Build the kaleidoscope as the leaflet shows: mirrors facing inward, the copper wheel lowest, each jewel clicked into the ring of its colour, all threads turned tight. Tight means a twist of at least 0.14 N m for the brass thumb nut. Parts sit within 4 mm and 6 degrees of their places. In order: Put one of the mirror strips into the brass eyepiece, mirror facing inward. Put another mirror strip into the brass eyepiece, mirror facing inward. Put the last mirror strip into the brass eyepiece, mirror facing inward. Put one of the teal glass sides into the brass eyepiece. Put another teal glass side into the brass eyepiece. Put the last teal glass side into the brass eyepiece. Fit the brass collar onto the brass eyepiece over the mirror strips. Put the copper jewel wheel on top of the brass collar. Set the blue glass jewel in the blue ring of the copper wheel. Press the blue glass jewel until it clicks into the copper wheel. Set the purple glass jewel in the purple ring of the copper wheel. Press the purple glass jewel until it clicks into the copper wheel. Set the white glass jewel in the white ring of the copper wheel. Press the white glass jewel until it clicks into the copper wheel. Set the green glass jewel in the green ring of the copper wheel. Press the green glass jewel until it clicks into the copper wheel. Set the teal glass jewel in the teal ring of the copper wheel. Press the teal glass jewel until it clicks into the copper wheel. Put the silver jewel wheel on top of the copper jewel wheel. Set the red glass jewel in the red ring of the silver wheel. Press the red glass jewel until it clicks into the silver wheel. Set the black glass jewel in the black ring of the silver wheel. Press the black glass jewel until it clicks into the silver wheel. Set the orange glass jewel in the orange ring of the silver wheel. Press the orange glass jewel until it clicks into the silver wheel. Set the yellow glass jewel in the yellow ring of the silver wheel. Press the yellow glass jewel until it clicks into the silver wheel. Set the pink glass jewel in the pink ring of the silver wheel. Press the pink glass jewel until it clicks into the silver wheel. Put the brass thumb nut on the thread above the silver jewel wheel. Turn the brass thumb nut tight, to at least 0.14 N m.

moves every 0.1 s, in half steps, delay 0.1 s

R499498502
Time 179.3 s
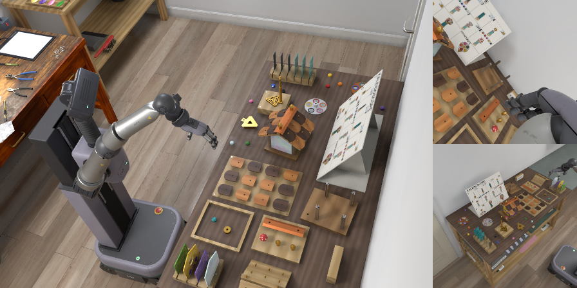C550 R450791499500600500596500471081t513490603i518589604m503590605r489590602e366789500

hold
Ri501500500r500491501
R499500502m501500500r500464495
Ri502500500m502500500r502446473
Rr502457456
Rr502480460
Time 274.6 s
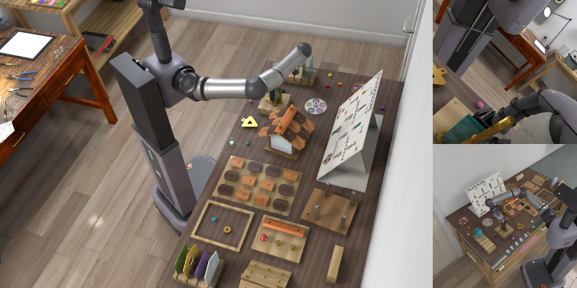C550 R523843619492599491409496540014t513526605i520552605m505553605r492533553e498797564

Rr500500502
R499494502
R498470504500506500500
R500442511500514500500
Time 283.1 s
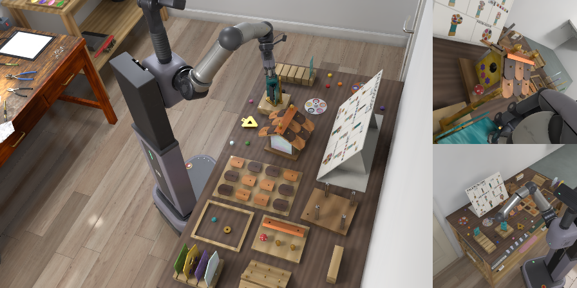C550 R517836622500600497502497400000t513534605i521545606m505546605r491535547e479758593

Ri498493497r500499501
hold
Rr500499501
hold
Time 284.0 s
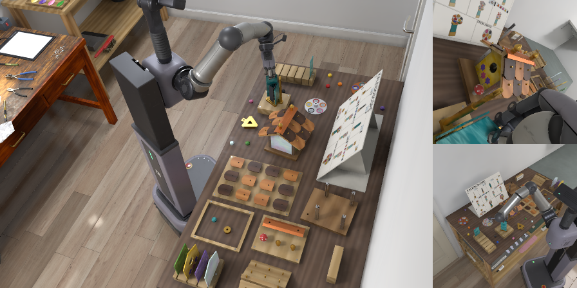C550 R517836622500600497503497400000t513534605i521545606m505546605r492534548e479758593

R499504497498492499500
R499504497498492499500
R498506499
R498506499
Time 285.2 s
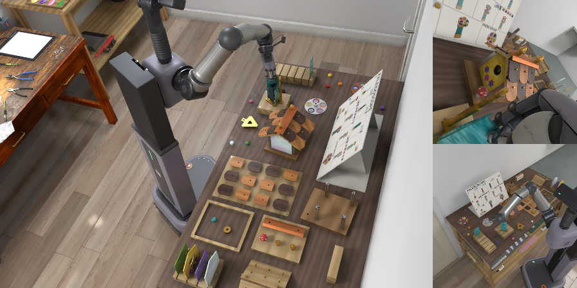C550 R517838621500600496508496400000t513534605i521545606m505546605r492534548e479758593

hold
hold
hold
R497494501
R497490501
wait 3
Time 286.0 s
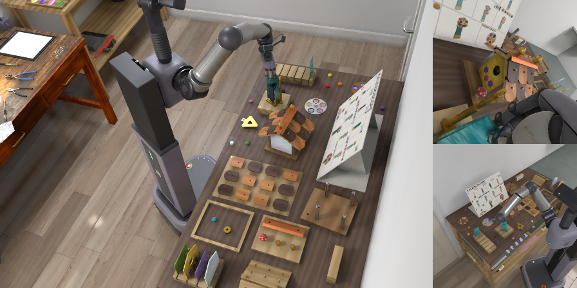C550 R517837621500600496508496400000t513534605i521545606m505546605r492534548e478758592

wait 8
R498500504
R498502504
R498504504
R497504501
R497504501
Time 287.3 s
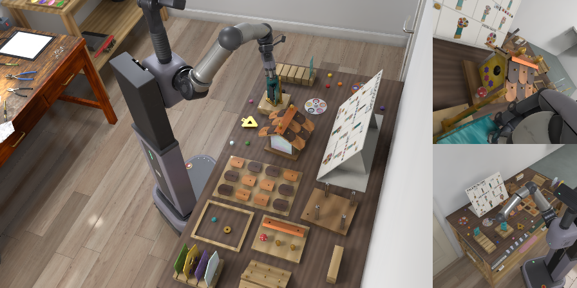C550 R517838621500600496508496400000t513534605i521545606m505546605r492534548e479758593

R498504499
R497506501
R497510501
R497498501
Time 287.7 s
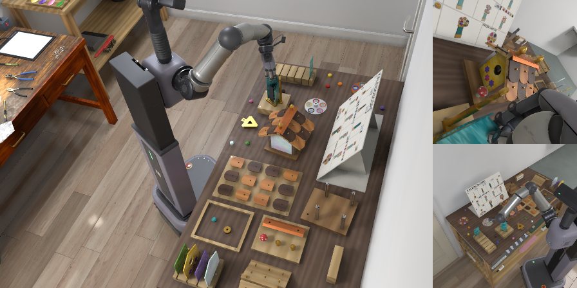C550 R517838621500600496508496400000t513534605i521545606m505546605r492534548e479758593

hold
hold
hold
hold
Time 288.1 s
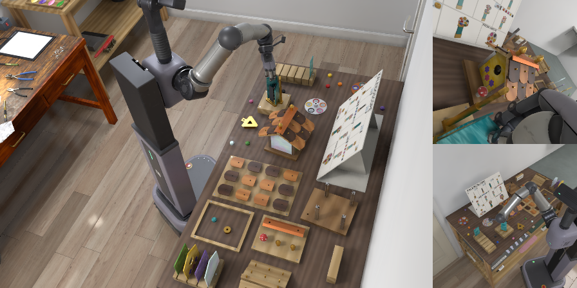C550 R517838621500600496508496400000t513534605i521545606m505546605r492534548e479758593

hold
R497494501
R498490499
R498490499
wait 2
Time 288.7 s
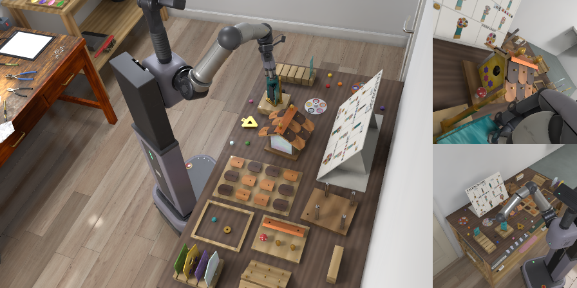C550 R517837621500600496508496400000t513534605i521545606m505546605r492534548e478757593

hold
hold
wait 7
R499502502
hold
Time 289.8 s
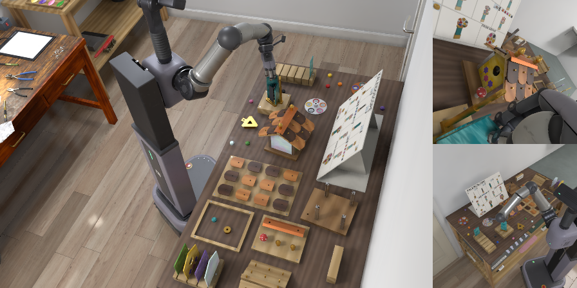C550 R517837621500600496508496400000t513534605i521545606m505546605r492534548e478757593

R499504502
R497504501
R497504501
R497504501
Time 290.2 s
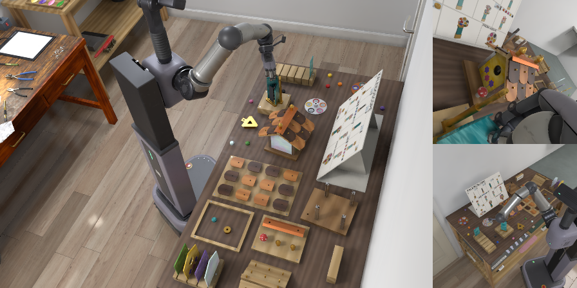C550 R517838621500600496508496400000t513534605i521545606m505546605r492534548e478758593

R497506501
R497510503
R497512503
R497514503
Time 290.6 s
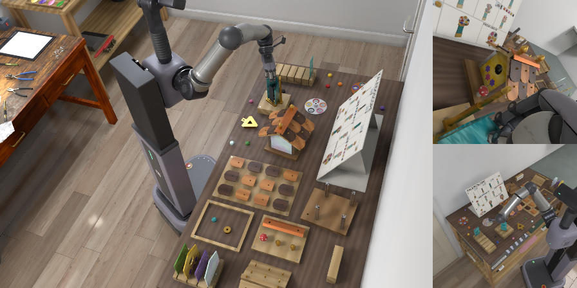C550 R517840621500600496508496400000t513534605i521545606m505546605r492534548e479758594

R497512501
R497512501
R499508502
hold
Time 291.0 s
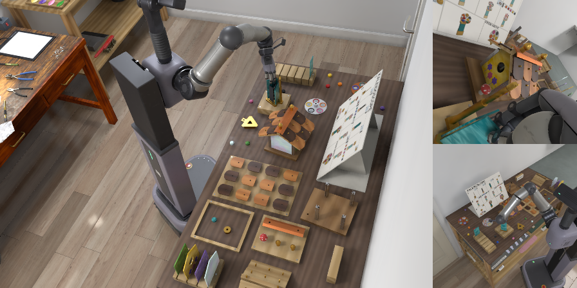C550 R517842621500600496508496400000t513534605i521545606m505546605r492534548e480759595

hold
R497498501
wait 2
Rt501507498i499496499m500497499r500499500
Rt500501500i500499500m500499500r500499500
Rt500499500i500501500m500501500r500501500
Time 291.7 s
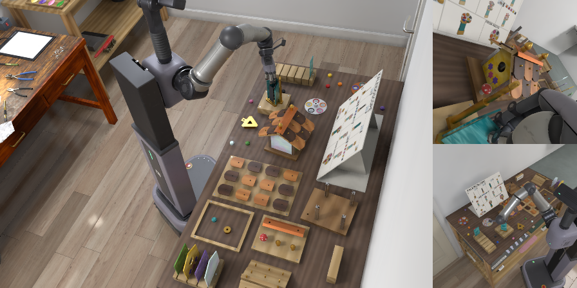C550 R517843621500600496508496400000t513534605i521545606m505546605r492534548e480759595

Rt500498500i500503500m500503500r500501500
Rt500497499i500506500m500504499
Rt500493500i500508500m500507500r500500502
Rt500494499i499505499m500504500r500499504
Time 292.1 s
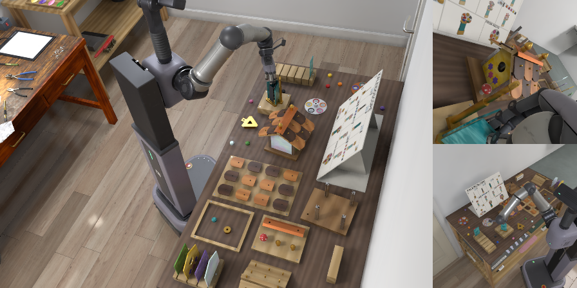C550 R517843621500600496508496400006t513531605i521549606m505549605r492534548e480759595

Rt500496500r500499505
Rr500500505
hold
hold
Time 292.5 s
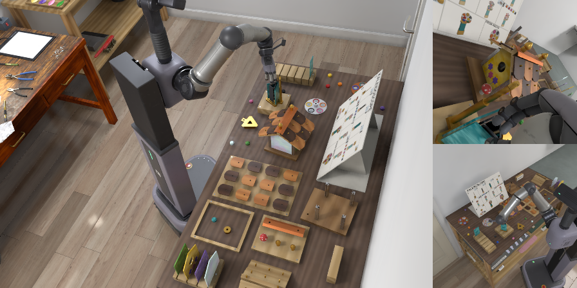C550 R517843621500600496508496400014t513526604i520553605m505553605r492534554e480759595

Rr500500501
R497484501500498500500
R499452502500496500500e487488481
R510422511500486500500e481484479
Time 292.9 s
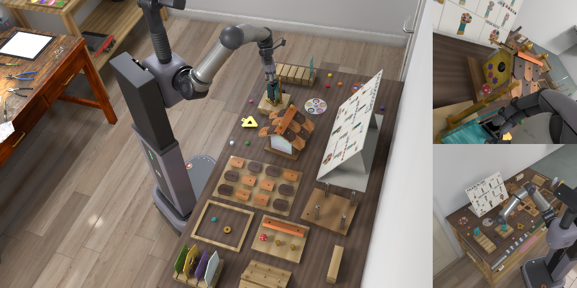C550 R517841621500600496509496400015t513526605i520553605m505553605r492534555e479758594

R534404528502470501500e482486486
R563414550502452501500e495496507
R591444571502438501500e515514526
R610482583502428501500e533530539
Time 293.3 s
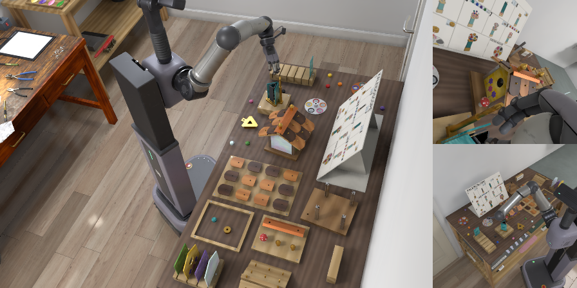C550 R524827626500600497527497404015t513526605i520553605m505553605r492534555e478757594

R619510587503420499500e543542541
R621528588503416499500e548550541
R619534587503418499500e549558539
R612540584502424501500e548564541
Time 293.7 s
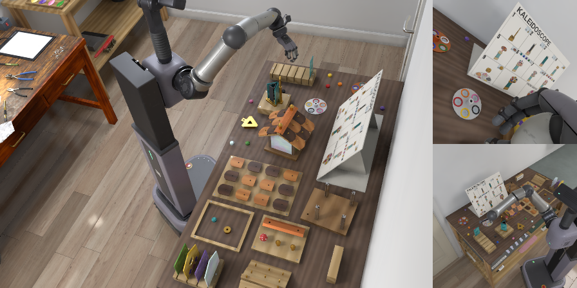C550 R544828641500600498567499426015t513526605i520553605m505553605r492534555e485765601

R602542577502436501500e545568542
R586546564503448499500
R562548547503462499500
R539542530503474499500
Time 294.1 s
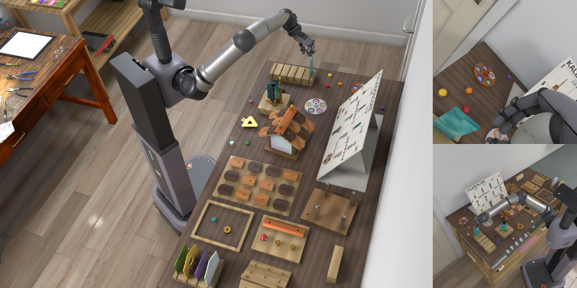C550 R560834652499600499588500452015t513526605i520553605m505553605r492534555e491774606

R519528517
hold
hold
hold
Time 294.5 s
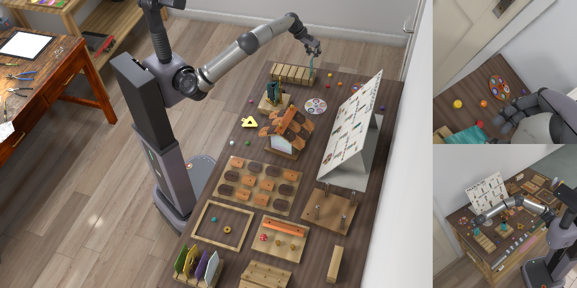C550 R565840656500600500593500463015t513526605i520553605m505553605r492534555e494779609

hold
R496514500
R496530500
R496538500
R497534501
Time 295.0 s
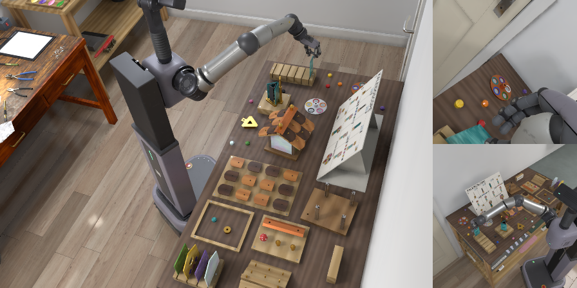C550 R565842656500600500593500463015t513526605i520553605m505553605r492534555e494780609

hold
hold
R497500501
hold
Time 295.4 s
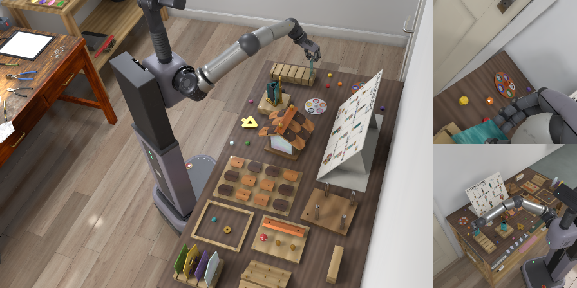C550 R565847656500600500593500463015t513526605i520553605m505553605r492534555e495781610

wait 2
Rt500505500i500496500m500496500
hold
Rt500505500i500496500m500496500
Rt500505500i500495500m500495500
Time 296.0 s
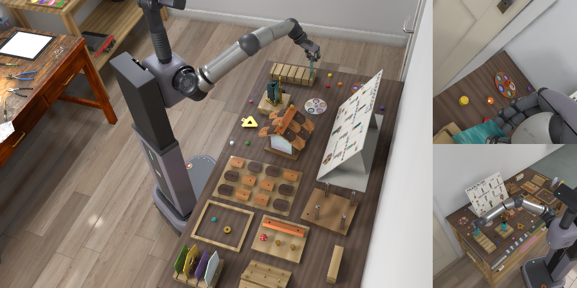C550 R565847656500600500593500463008t513530605i520550605m505550605r492534555e495781610

Rt500505500
Rt500505500i500495500m500495500
R496486500t500501500m500499500
R496466500t500505498i499498499m500498499
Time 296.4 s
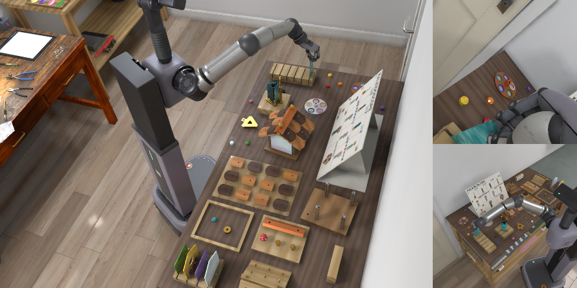C550 R565847656500600500593500463000t513533605i520546606m505546606r492534555e495781610

R490442498t501510496i499497498m500497498r500500498
R482420492t501513495i499496498m500495497
R463418484r500500497e479450463
R442436472i498494498m499494497e476444446
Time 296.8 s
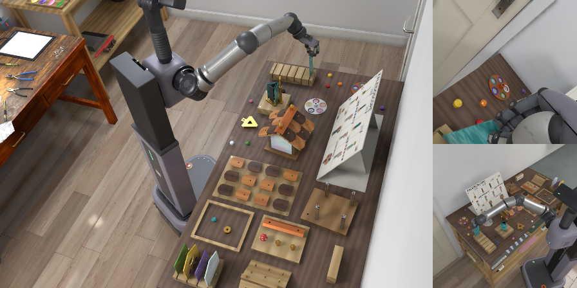C550 R563836655500600500593500463000t513534604i520546605m506546605r492534553e492775607

R431460468r500500498e474446440
R432476466498500499500r500500498e474454445
R448486475
R469492486r500500498
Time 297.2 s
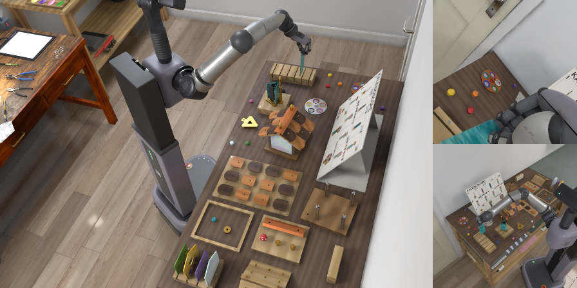C550 R553831650500600500593500463000t513534604i519546605m504545605r492534551e489768600

hold
Rr500501498
hold
hold
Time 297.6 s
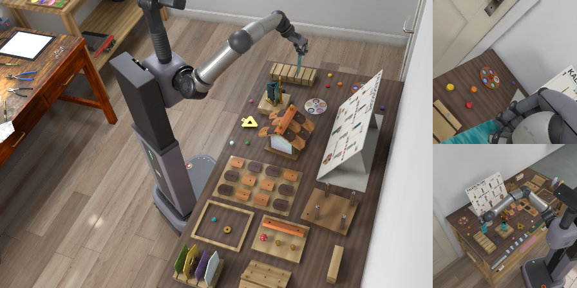C550 R551830649500600500593500463000t513534604i519546605m504545605r492535548e487766597

Rr500501499 B501502497
R497498501 B505506489
B512512478
B519519465
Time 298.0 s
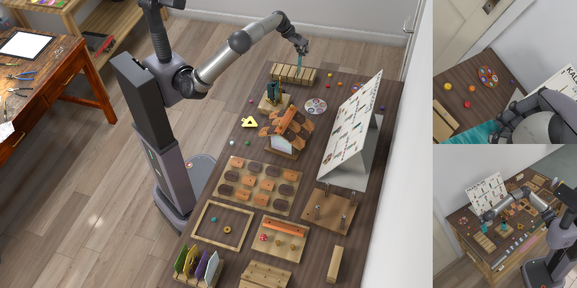C550 R552830647500600500592500460000t513534604i519546605m504545605r492536548e487766597

B524526454
B529531444
B534534436
B538537429
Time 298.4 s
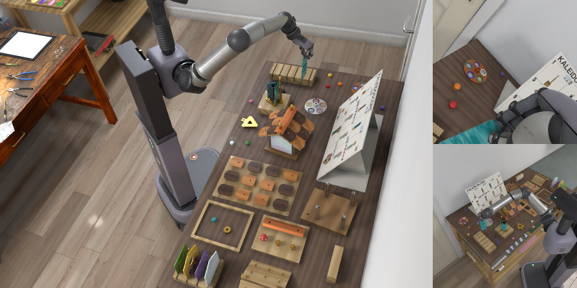C550 R558830639500600500584499446000t513534604i519546605m504545605r492536548e486766600

B540540424
B542542421
B543542420
B543541421
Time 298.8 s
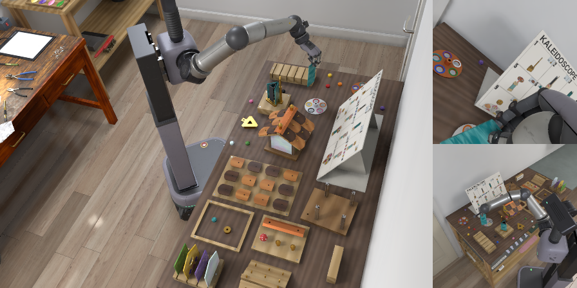C550 R564830628500600500572500430000t513534604i519546605m504545605r492536548e485766603

B541540424
B538537429
B534534436
B529530444
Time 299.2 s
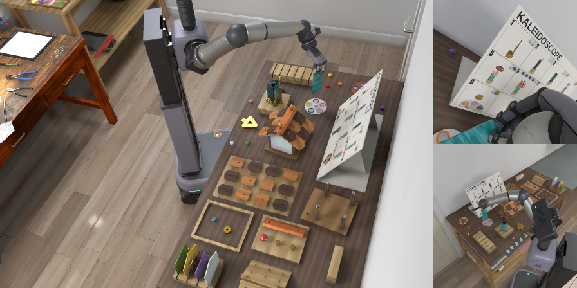C550 R568830614500600499555500416000t513534604i519546605m504545605r492536548e485766608

B524525453
B518519464
B512513476
Rt500510496r500501499 B506507488
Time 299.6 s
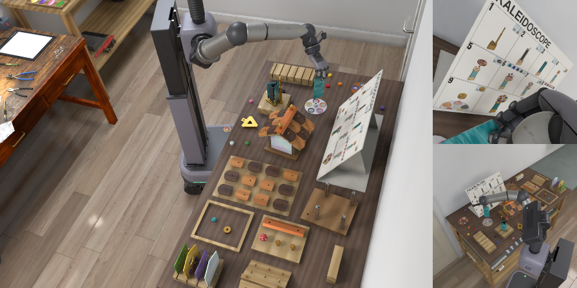C550 R568830606500600499544500410000t513534604i519546605m504545605r492536548e486766610

B502505493
B500509488
B501518476
B503527464
